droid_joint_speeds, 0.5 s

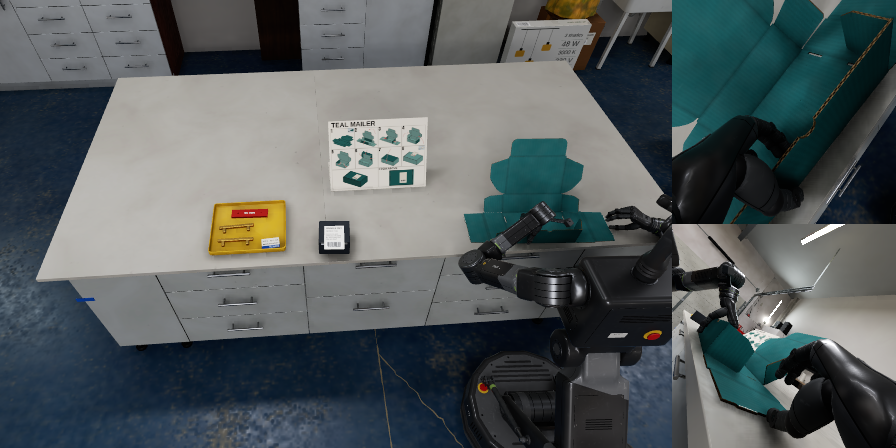R joints 27 36 -5 62 129 -82 -93, 507 -282 36, 30 78 -54, 19 51 84, 37, tips 14 19 125, 24 71 126, 6 71 125, -10 41 66, -22 39 60. L joints 48 25 -51 110 35 -92 39, 457 61 21, -14 4 -99, -93 33 14, 48, tips 15 -15 125, 23 -78 125, 6 -77 125, -10 -41 64, -22 -39 59. Torso joints 273. Base. Camera -690 865 1466, 65 -2 -76, -3 -100 0

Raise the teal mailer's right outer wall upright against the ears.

[-0.02, 0.11, -0.06, 0.37, -0.03, 0.24, 0.28, 0.77, 0.004, 0.008, -0.002, 0.000, 0.000, 0.000, 0.000, 0.000, 0.000, 0.000, 0.000, 0.000, 0.000, 0.000, 0.000, 0.00, 0.00, 0.00, 0.00, 0.00, 0.00, 0.00, 0.53, 0.000, 0.000, 0.000, 0.000, 0.000, 0.000, 0.000, 0.000, 0.000, 0.000, 0.000, 0.000, 0.000, 0.000, 0.000, -0.001, 0.000, 0.000, 0.000]
